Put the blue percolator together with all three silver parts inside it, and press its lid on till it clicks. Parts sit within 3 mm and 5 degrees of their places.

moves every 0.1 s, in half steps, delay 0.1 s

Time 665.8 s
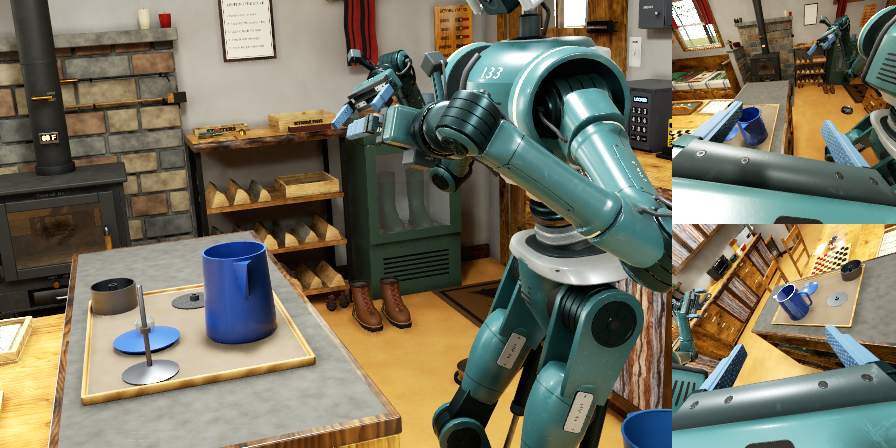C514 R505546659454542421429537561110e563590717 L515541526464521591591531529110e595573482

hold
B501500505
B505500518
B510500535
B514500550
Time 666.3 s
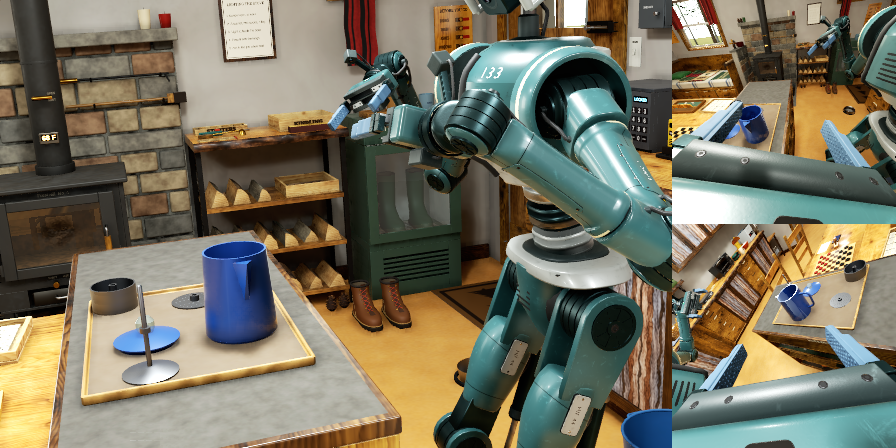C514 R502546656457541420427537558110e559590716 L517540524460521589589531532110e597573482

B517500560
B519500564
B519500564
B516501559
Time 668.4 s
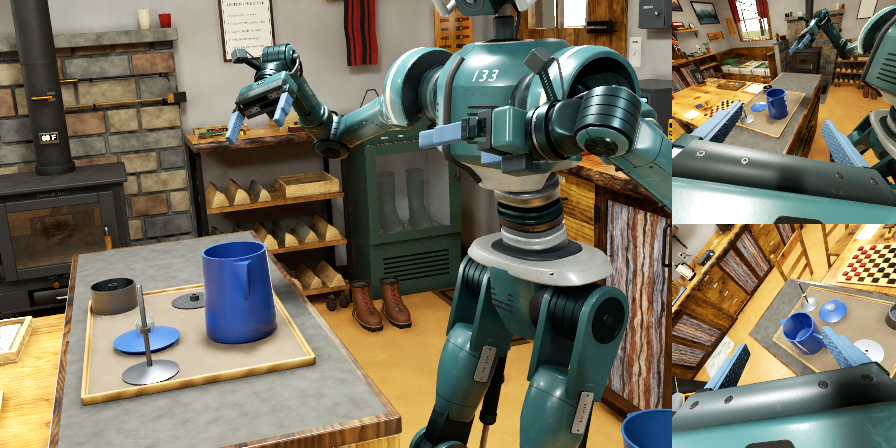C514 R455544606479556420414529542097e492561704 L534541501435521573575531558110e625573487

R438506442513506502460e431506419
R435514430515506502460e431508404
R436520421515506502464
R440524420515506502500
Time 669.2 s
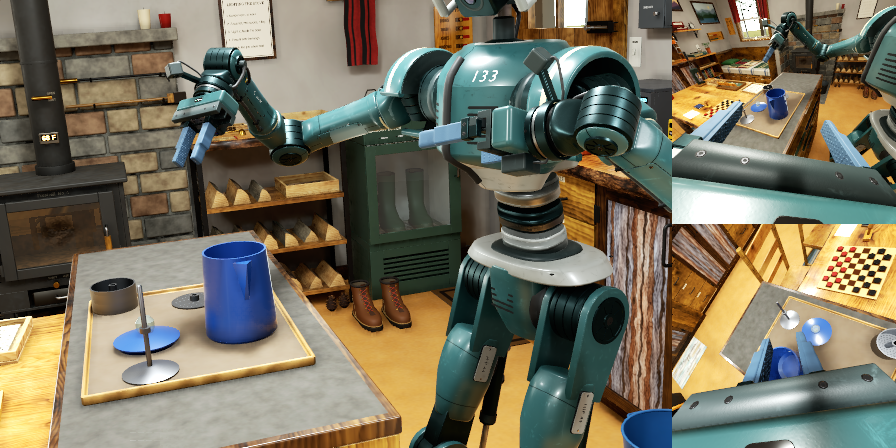C514 R429553577472571436418517555034e468559667 L534541501435521573575531558110e625573487

R465548414515506502500
R472550415513506502500
R476554415513504500500
R480558414513504500500
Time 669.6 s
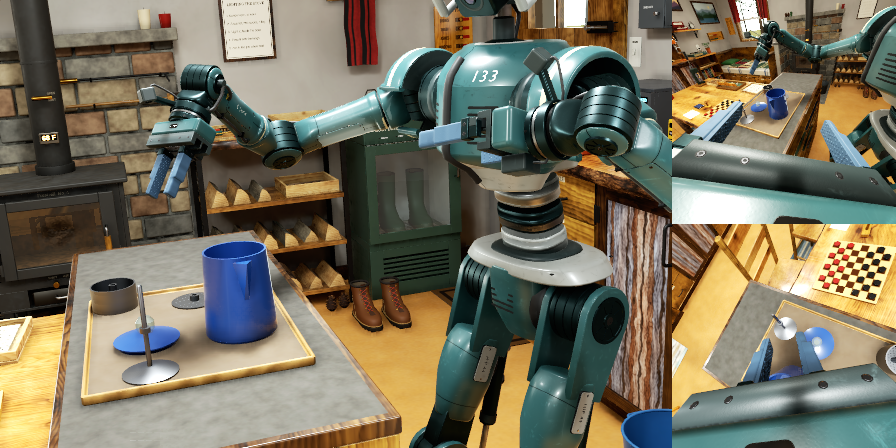C514 R421563558468578446420509560034e465557648 L534541501435521573575531558110e625573487

R485558417511504501500
R490558419511504501500
R495548435509504501500
R498536453505502503500
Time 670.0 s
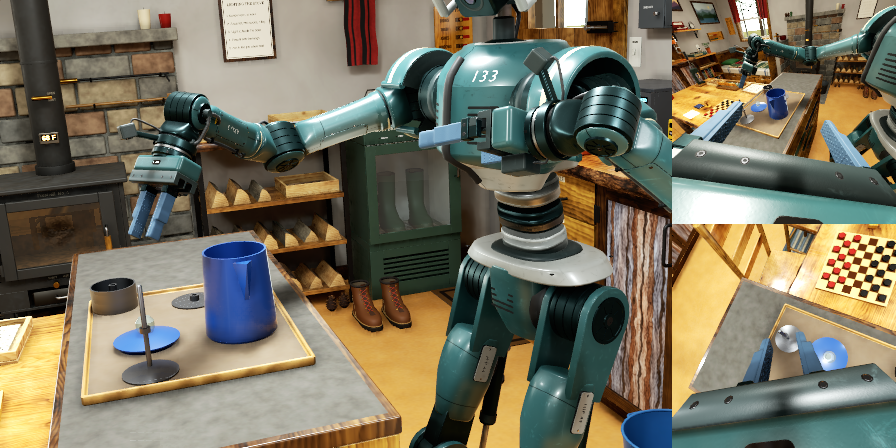C514 R417575541467583455422503563034e467555629 L534541501435521573575531558110e625573487

R499522469502500501500
R500514481
hold
R499504498500502500500
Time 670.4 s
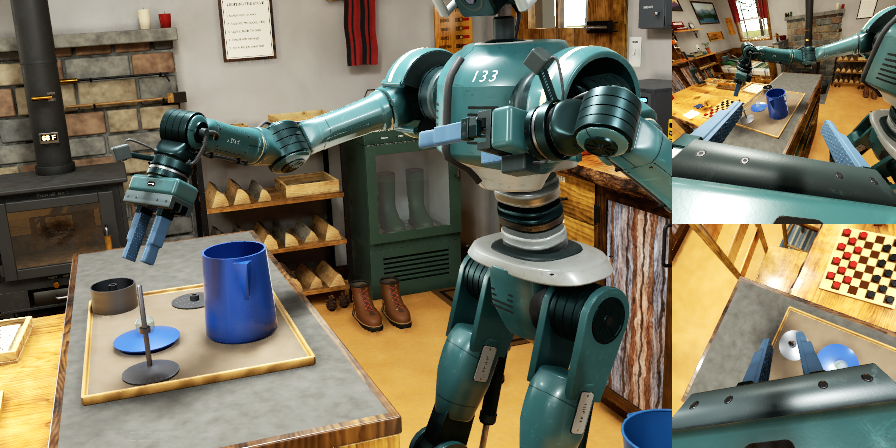C514 R416581533465584458423500563034e470554620 L534541501435521573575531558110e625573487

hold
hold
hold
R494518502
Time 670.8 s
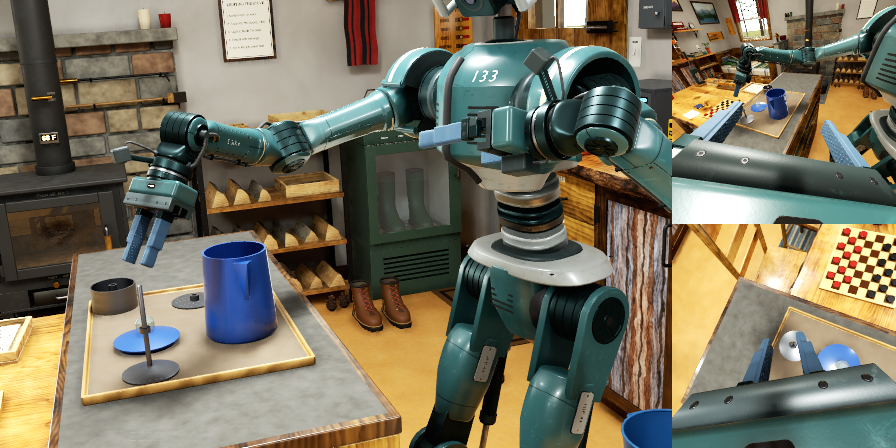C514 R416581533465584458423500564034e470554620 L534541501435521573575531558110e625573487

R487538504
R489552504
R496554501
R500546500
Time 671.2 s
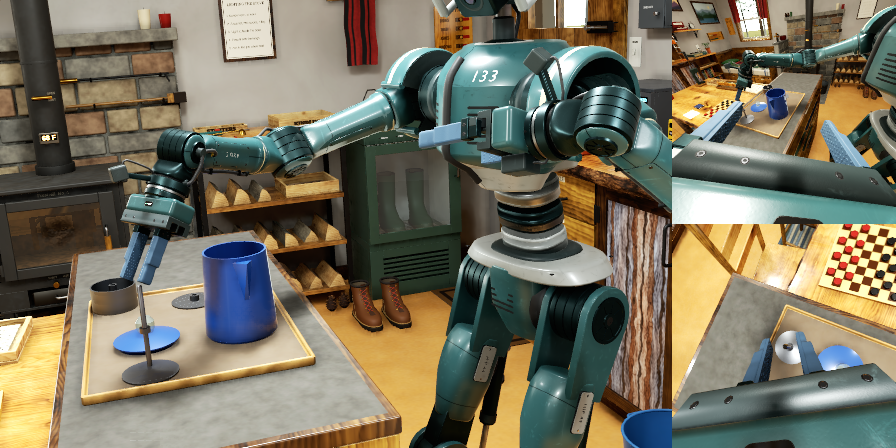C514 R414590534465584458423500564034e471556620 L534541501435521573575531558110e625573487

R500530500
hold
hold
hold
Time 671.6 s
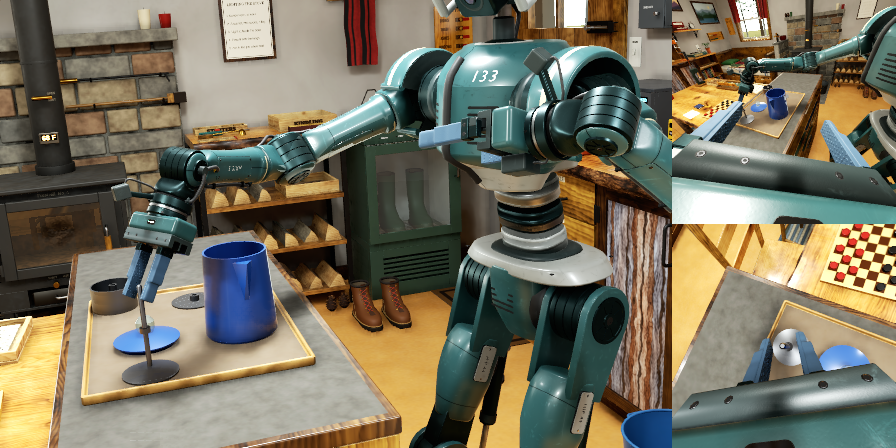C514 R414596534465584458423500564034e472559620 L534541501435521573575531558110e625573487

R500500500
hold
hold
R500500500500498500466
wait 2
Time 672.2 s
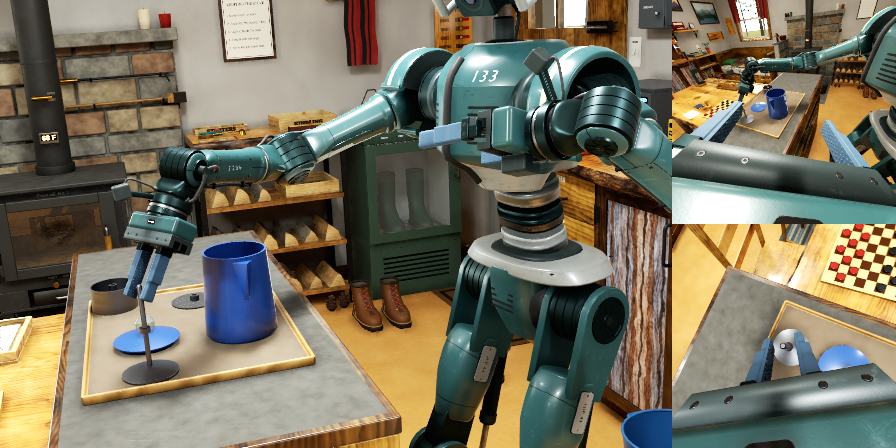C514 R414596534465584458423500563025e472559621 L534541501435521573575531558110e625573487

hold
hold
hold
R500490500
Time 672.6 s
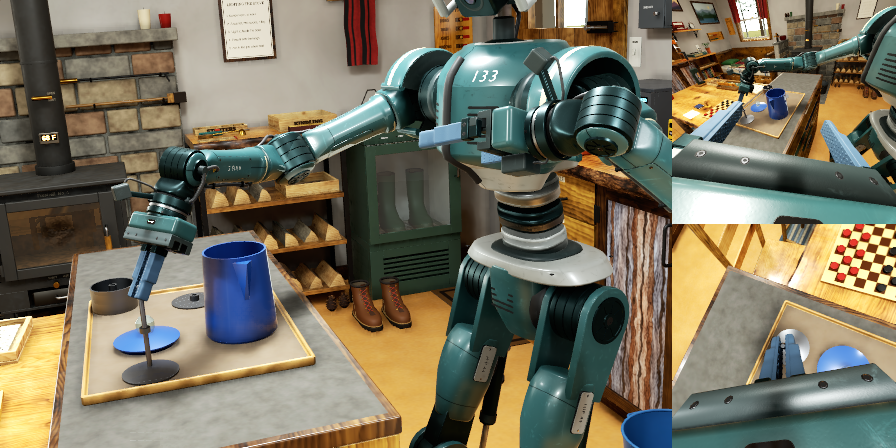C514 R414596534465584458423500563006e472559621 L534541501435521573575531558110e625573487

R500470500500502500500
R500442500
R501420502e494470495
R504404507500502500500
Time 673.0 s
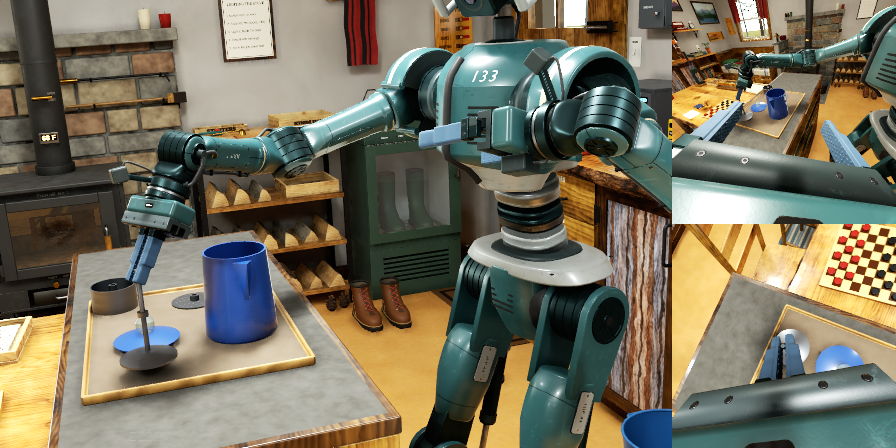C514 R414587534465584458423500564006e471556620 L534541501435521573575531558110e625573487

R513400515
R521404527500502500500
R530414543
R542428556500502500500
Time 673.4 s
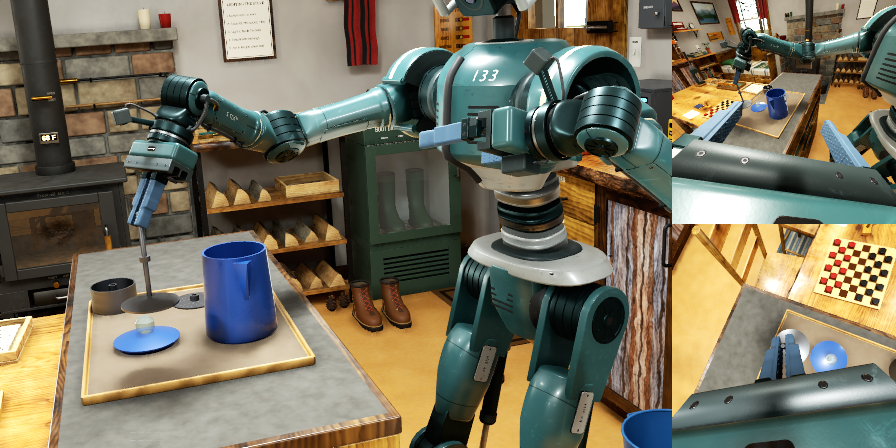C514 R418565538464584458424500565006e468549622 L534541501435521573575531558110e625573487

R552444566500504500500
R558464574
R562480579501502498500
R563490581501502498500
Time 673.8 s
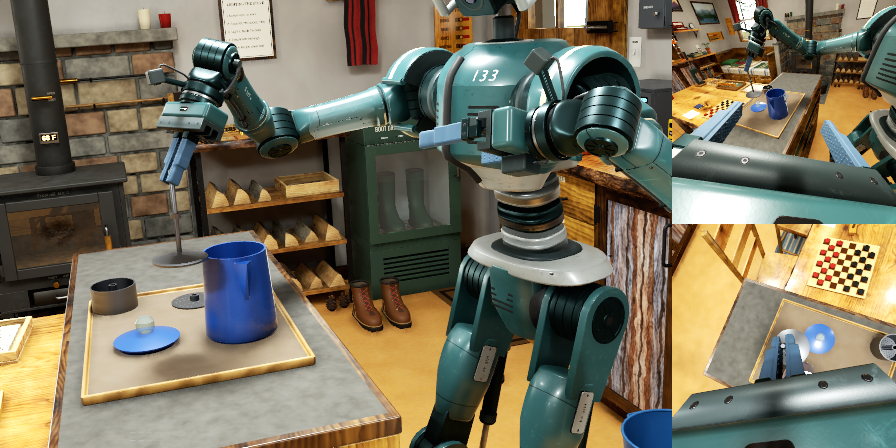C514 R429554553463583459425500566006e465548635 L534541501435521573575531558110e625573487

R562498579e502526566
R557504568500502500500e504520560
R544504554e502500554
R530504537e501490544
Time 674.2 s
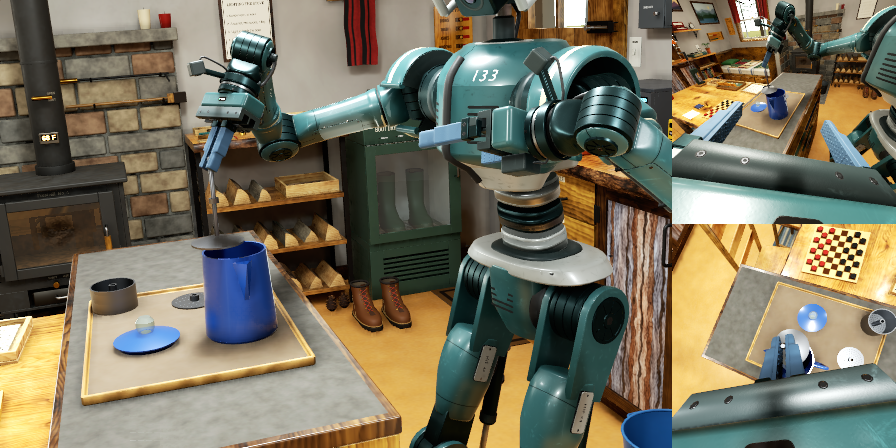C514 R442554569462583459426500568006e464553650 L534541501435521573575531558110e625573487

R517504522501500498500
R509504510
hold
R500500500
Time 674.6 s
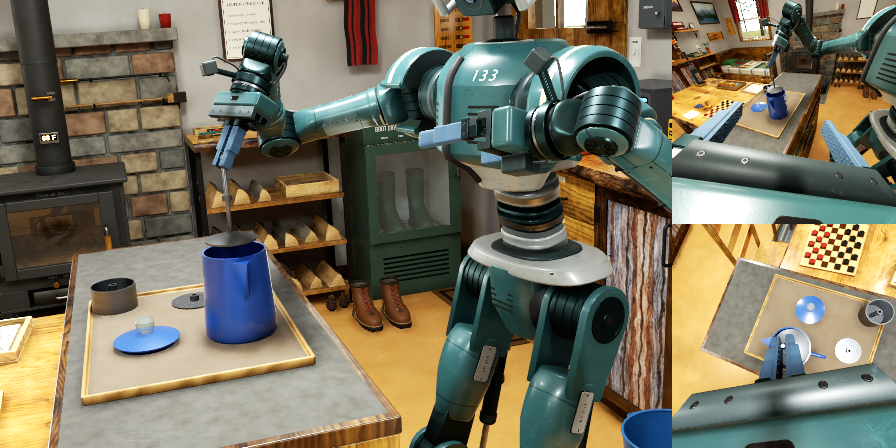C514 R446554573463584460426500568006e464552656 L534541501435521573575531558110e625573487

hold
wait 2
R503514497
R506532494
R505552496
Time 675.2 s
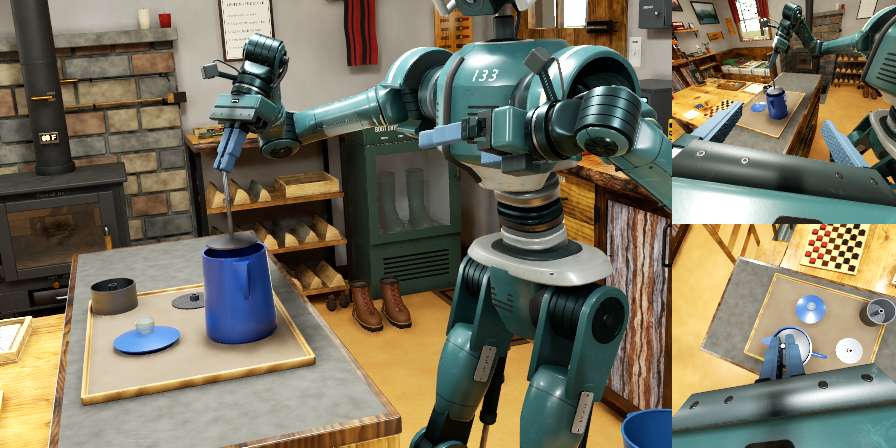C514 R446556573463584460426500568006e465552656 L534541501435521573575531558110e625573487

R504570499498500501500
R500584500
R500590500
R500594500
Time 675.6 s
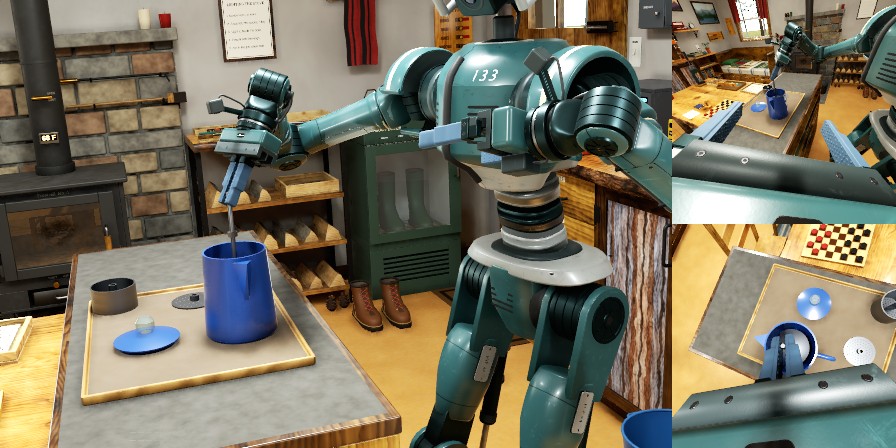C514 R446572572463584459426500568006e467560660 L534541501435521573575531558110e625573487

R500590500
R502576499
R500558500
R500538500
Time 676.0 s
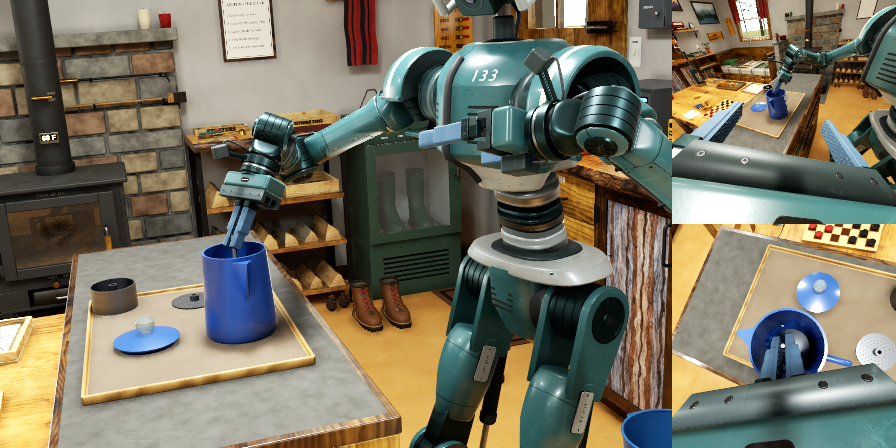C514 R447591572463584459426500568006e472568665 L534541501435521573575531558110e625573487

R501522502
R501510502
R500502500500500500528
hold
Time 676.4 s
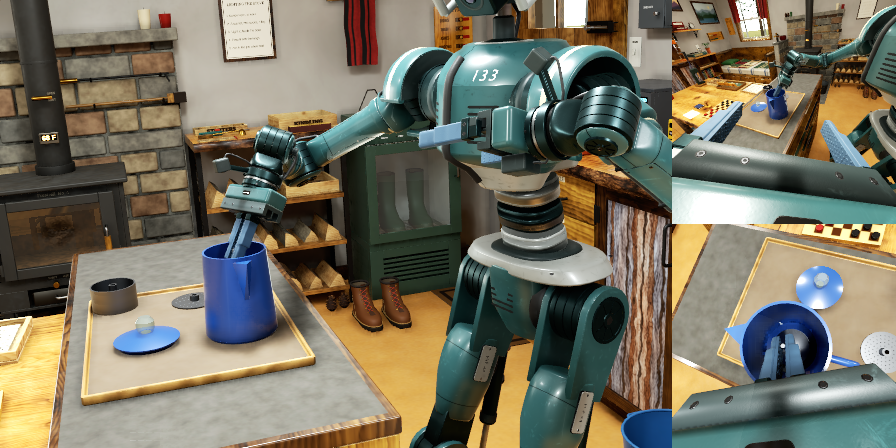C514 R447595573463584459426500568006e473570666 L534541501435521573575531558110e625573487

hold
R500500500
hold
hold
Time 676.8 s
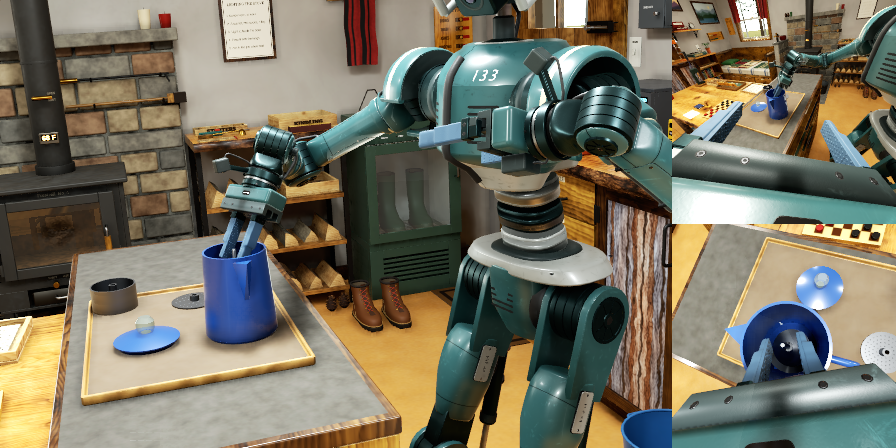C514 R447595573463584459426500568034e473570666 L534541501435521573575531558110e625573487

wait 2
R500480500
R497460503500500500497
R475448514500504500500
R451448530500510500500
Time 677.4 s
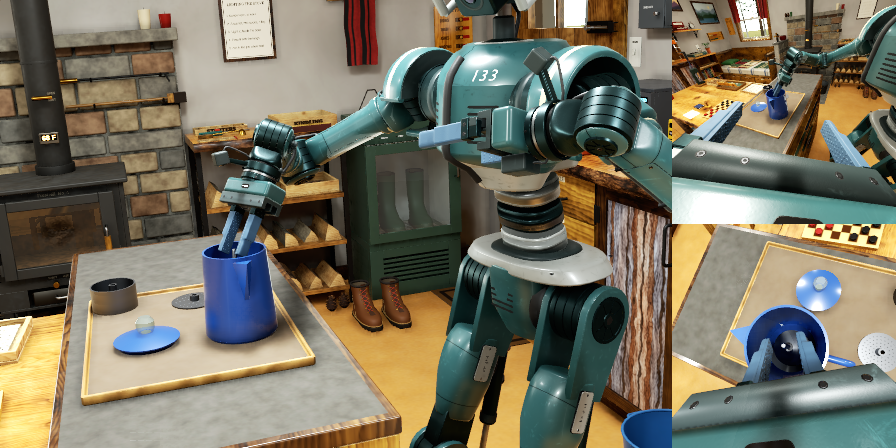C514 R446591573463584459426500568032e472569666 L534541501435521573575531558110e625573487

R429466543502514499500
R417486551502516499500
R411498552500518500500
R411500552500518500500
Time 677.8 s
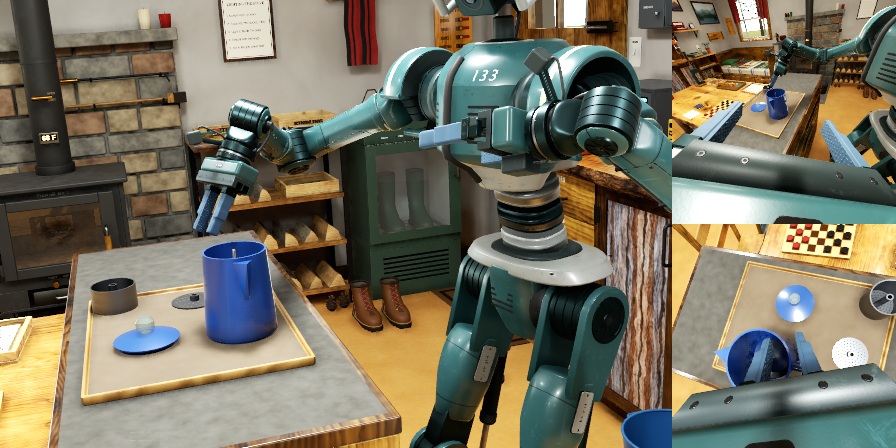C514 R432583581460584464433500574031e471563669 L534541501435521573575531558110e625573487

R413502552500516500500
R411504552501514502500
R412510554501514502500
R413514552500516500500
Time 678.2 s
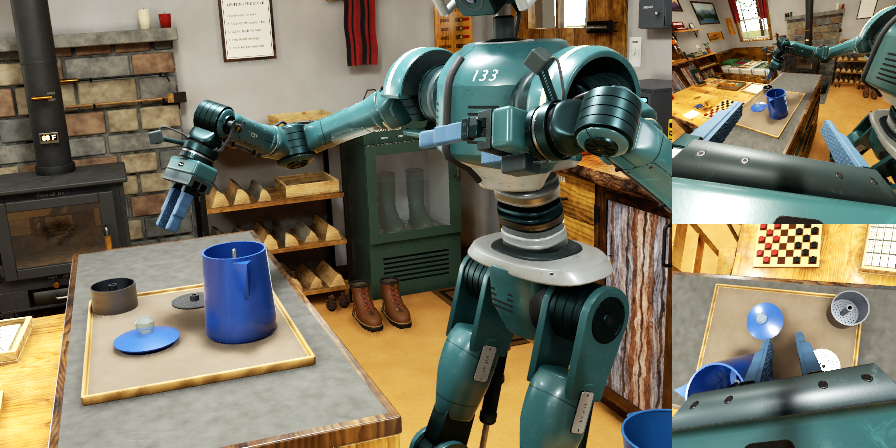C514 R412583593455584469443500582031e471561672 L534541501435521573575531558110e625573487

R413518552500518500500
R417526551500520500500
R420538547500522500500
R426550544501522502500
